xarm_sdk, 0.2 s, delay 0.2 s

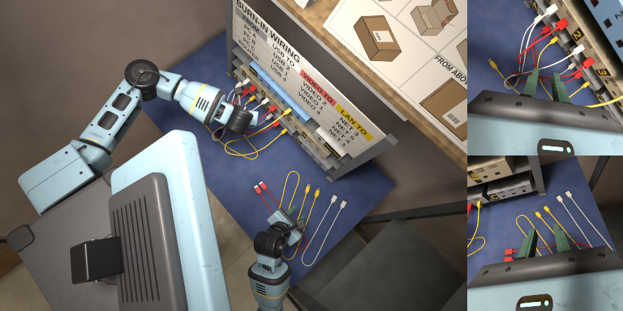R 454 -203 145, 76 0 -65, 1 -100 2, 33. L 551 200 178, 40 32 -86, 65 -76 2, 27. Base. Camera 225 -119 1166, 19 21 -96, 76 -65 0
right.set_servo_cartesian([454.2, -202.9, 144.9, 178.6, -49.2, 1.5])
right.set_gripper_position(255)
left.set_servo_cartesian([551.5, 199.8, 177.7, 178.4, -30.7, 41.4])
left.set_gripper_position(207)
base.move(0.0, 0.0, 0.0)

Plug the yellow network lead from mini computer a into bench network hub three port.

right.set_servo_cartesian([454.0, -202.7, 144.4, 178.6, -49.2, 1.5])
left.set_servo_cartesian([487.1, 282.5, 113.5, 179.0, -30.3, 70.0])
